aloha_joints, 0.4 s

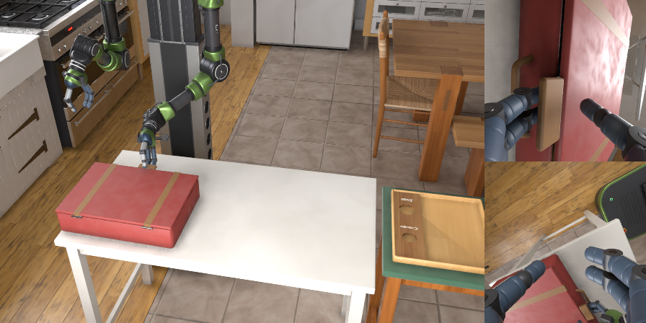R joints -8 -9 136 -20 -87 -155, 436 -209 283, 7 0 -100, -92 39 -7, 42, tips 0 -30 146, 12 29 147, -12 29 146. L joints -37 -9 82 -107 -48 -75, 533 90 106, 75 21 -63, 64 -1 77, 32, tips 0 25 145, 12 -24 147, -12 -24 146. Torso joints 738. Base. Camera 2033 859 1232, -80 -21 -56, -24 97 -1
[-0.638, -0.155, 1.440, -1.861, -0.840, -1.307, 0.25, 0.000, 0.025, 0.145, 0.012, -0.024, 0.147, -0.012, -0.024, 0.146, -0.141, -0.154, 2.376, -0.343, -1.523, -2.700, 0.34, 0.000, -0.030, 0.146, 0.012, 0.029, 0.147, -0.012, 0.029, 0.146, 0.738, 0.000, 0.000, 0.000]

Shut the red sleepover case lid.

[-0.645, -0.150, 1.409, -1.878, -0.853, -1.279, 0.24, 0.000, 0.025, 0.145, 0.012, -0.023, 0.146, -0.012, -0.024, 0.146, -0.141, -0.154, 2.376, -0.343, -1.523, -2.700, 0.34, 0.000, -0.031, 0.146, 0.012, 0.029, 0.147, -0.012, 0.029, 0.147, 0.738, 0.000, 0.000, 0.000]
